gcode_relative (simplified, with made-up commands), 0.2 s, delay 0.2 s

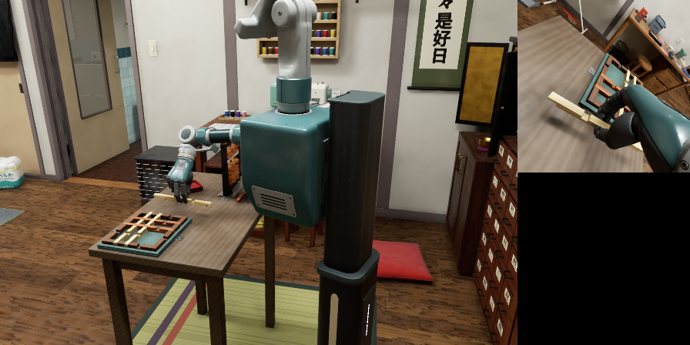R 610 -193 827, 2 0 -100, -29 96 0, 8, tips 15 34 124, 24 56 125, 6 57 125, -10 42 57, -22 41 52. Base. Camera -408 782 1440, 54 -76 -35, -82 -57 -2

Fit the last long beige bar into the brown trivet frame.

G91 G1 X-3.4 Y20.7 Z20.6 A3.6 B-8.3 C-10.5 S0.0
